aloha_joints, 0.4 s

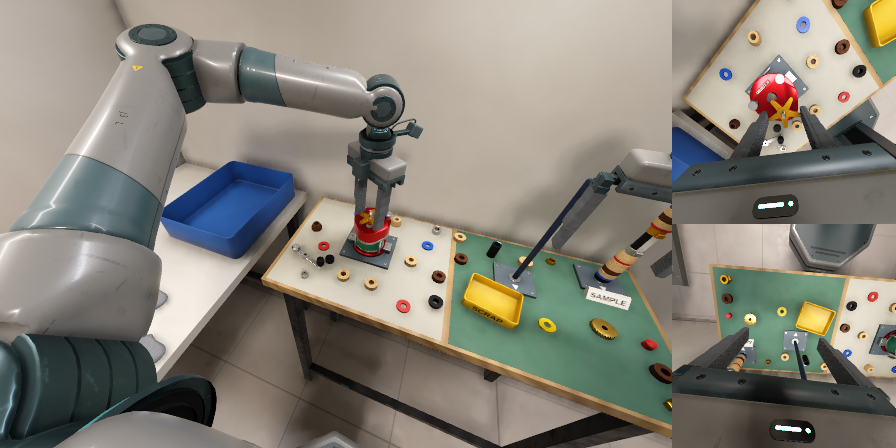R joints 101 44 -82 103 -79 103 -120, 585 -247 993, 0 0 -100, 0 100 0, 128. L joints 112 36 -108 107 105 -80 36, 579 170 921, 0 0 -100, -52 -86 0, 59. Torso joints 588. Base. Camera 130 36 1320, 66 33 -68, 44 -90 0
[1.950, 0.625, -1.889, 1.862, 1.836, -1.398, 0.622, 0.46, 1.766, 0.774, -1.439, 1.797, -1.372, 1.796, -2.086, 1.00, 0.588, 0.000, 0.000, 0.000]

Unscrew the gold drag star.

[2.024, 0.587, -1.992, 1.856, 1.888, -1.325, 1.660, 0.39, 1.767, 0.774, -1.438, 1.796, -1.371, 1.797, -2.086, 1.00, 0.587, 0.000, 0.000, 0.000]
